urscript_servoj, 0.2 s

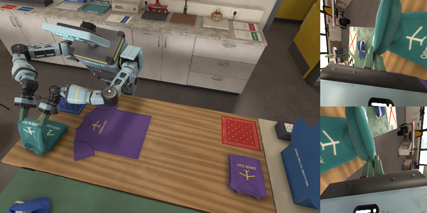R joints 131 42 -108 101 49 -47 -17, 684 -178 1000, 79 19 -59, 59 4 80, 6. L joints 112 7 -82 83 32 -78 -12, 671 -45 1001, 80 -9 -59, -59 -5 -80, 6. Torso joints 391. Base. Camera 1025 788 1865, -64 -21 -74, -34 94 4
servoj([2.2944, 0.7334, -1.8849, 1.7602, 0.8497, -0.8128, -0.2895]) # right
rq_move(240) # right
servoj([1.9509, 0.1181, -1.4230, 1.4564, 0.5587, -1.3621, -0.2036]) # left
rq_move(241) # left
set_torso([0.391])
set_base([0.000, 0.000, 0.0000])

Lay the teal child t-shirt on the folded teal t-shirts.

servoj([2.2567, 0.7751, -1.8809, 1.8467, 0.7412, -0.8363, -0.2160]) # right
rq_move(255) # right
servoj([1.9184, 0.1347, -1.4452, 1.5376, 0.5072, -1.3981, -0.1455]) # left
rq_move(254) # left
